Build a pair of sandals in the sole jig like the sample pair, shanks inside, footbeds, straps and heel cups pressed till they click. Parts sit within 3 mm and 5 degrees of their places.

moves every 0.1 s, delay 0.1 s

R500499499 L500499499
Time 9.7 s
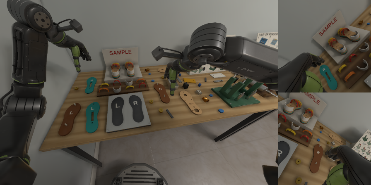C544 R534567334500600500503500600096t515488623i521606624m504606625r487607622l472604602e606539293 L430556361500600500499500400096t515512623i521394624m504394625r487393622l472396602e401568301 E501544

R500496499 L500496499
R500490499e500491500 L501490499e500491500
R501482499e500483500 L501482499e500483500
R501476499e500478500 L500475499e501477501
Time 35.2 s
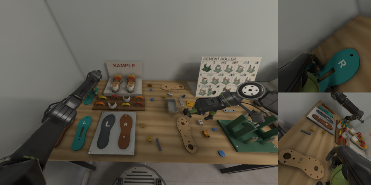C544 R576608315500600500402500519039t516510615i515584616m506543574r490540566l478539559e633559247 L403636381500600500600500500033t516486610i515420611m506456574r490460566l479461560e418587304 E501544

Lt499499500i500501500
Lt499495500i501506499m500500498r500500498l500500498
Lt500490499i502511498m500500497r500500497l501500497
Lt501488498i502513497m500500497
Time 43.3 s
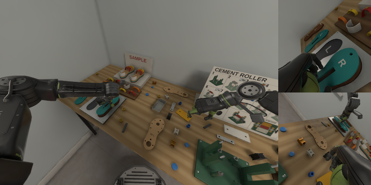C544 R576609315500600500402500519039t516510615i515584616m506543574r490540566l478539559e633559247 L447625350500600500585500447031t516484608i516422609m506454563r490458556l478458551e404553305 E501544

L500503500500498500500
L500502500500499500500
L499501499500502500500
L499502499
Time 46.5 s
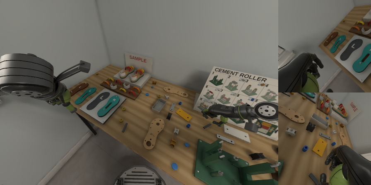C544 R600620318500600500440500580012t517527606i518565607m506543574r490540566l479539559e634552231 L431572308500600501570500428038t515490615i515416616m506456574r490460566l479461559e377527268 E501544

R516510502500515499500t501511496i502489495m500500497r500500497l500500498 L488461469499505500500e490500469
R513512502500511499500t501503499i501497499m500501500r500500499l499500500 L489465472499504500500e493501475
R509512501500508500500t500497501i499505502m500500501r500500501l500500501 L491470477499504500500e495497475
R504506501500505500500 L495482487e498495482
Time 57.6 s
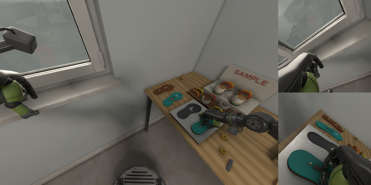C544 R597630320495600504458494591003t517532607i520554609m506546563r490543555l478542550e634552232 L426553293500600500563500422038t515490615i515416616m506456574r490460566l479461559e372525250 E501544

hold
hold
Rt500501499i500496498
Rt499500500i500499500
Rt500498500i500502500
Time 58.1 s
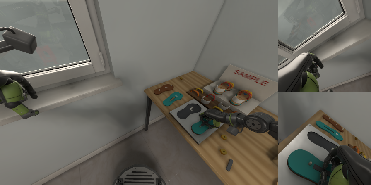C544 R597630320495600504458494591003t517532607i520554609m506546563r490543555l478542550e634552232 L426553293500600500563500422038t515490615i515416616m506456574r490460566l479461559e372525250 E501544

Rt500495501i500505500
Rt500493499i499512499m500499503r500499502l500499501
Rt500497500m500499506r500496504l501498505
Rt500500499i498506499r500499505l500499504
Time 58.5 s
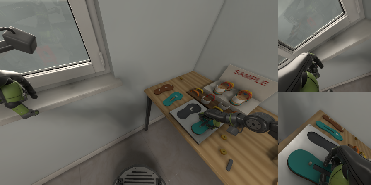C544 R597630320495600504458494591012t517526607i519562609m506545564r490543556l478541551e634552232 L426553293500600500563500422038t515490615i515416616m506456574r490460566l479461559e372525250 E501544

Rt501503499m500500506r500499503l501498504
R500496500t501503499m500499505r500501505l500499504
R500491500m500499505l501499504
R506485503500501500500
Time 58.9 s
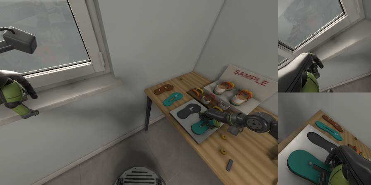C544 R597629320495600504458494591010t517529606i518565608m506544572r490541562l479539557e634552232 L426553293500600500563500422038t515490615i515416616m506456574r490460566l479461559e372525250 E501544

R516478508r500500502
R518480509l500500501
R509489505r500499501
Rr500499501
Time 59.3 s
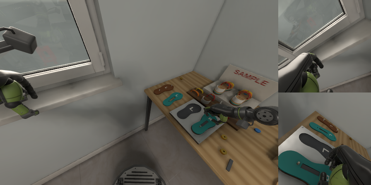C544 R603621323495600504459494591009t518530606i518565608m506543574r490541565l479539559e634551230 L426553293500600500563500422038t515490615i515416616m506456574r490460566l479461559e372525250 E501544

hold
hold
R487500520500499500500
R474500540499498499500
R469501549
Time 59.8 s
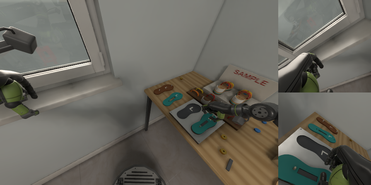C544 R599621329495600504458494591009t518530606i518565608m506543574r490540566l479539559e634553234 L426553293500600500563500422038t515490615i515416616m506456574r490460566l479461559e372525251 E501544

R469500549500499499500t499494500i499505499
R469500548500499498500t497484504i497516504
R469499547500499498500t498485505e483519552
R469500546500499499500t498489505e479514551
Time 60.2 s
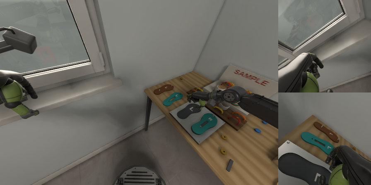C544 R586622349496600502456496590024t516520608i516575610m506543574r490540566l479539559e631565256 L426553293500600500563500422038t515490615i515416616m506456574r490460566l479461559e372525250 E501544

R469500546500499499500t500495502
R469500547500499498500
R469499547500499498500t500499500
R469499546500499499500
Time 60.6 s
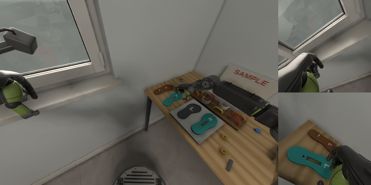C544 R572622370498600501455498589035t515512612i515581612m506543574r490540566l479539559e620572278 L426554293500600500563500422038t515490615i515416616m506456574r490460566l479461559e372525250 E501544

R470500546501499499500
R470500547501498499500
R471500545
R475505538501499499500
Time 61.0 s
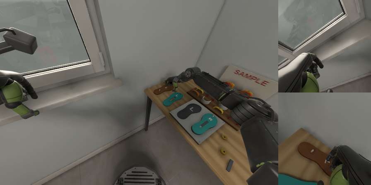C544 R559623390499600500453500588035t515512612i515581612m506543574r490540566l479539559e601574297 L426554293500600500563500422038t515490615i515416616m506456574r490460566l479461559e373525249 E501544

R482510527
R492507514501500499500
hold
R502499500
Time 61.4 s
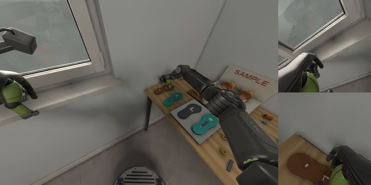C544 R553626400500600499452501588035t515512612i515581612m506543574r490540566l479539559e583573307 L426554293500600500563500422038t515490615i515416616m506456574r490460566l479461559e373525249 E501544

hold
hold
hold
hold
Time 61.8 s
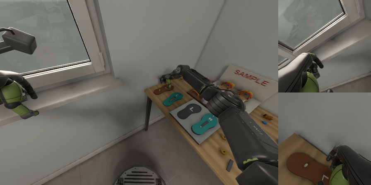C544 R553626400500600500452500588035t515512612i515581612m506543574r490540566l479539559e583573307 L426554293500600500563500422038t515490615i515416616m506456574r490460566l479461559e373525249 E501544

R501499498
R502499497
hold
hold
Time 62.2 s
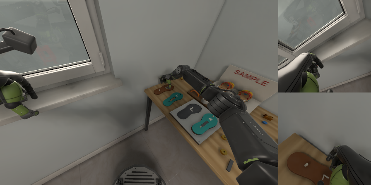C544 R553626400500600500452500588035t515512612i515581612m506543574r490540566l479539559e584573307 L426554293500600500563500422038t515490615i515416616m506456574r490460566l479461559e373525249 E501544

hold
R499512499
R499523499
R499523499
R500515499500501500500
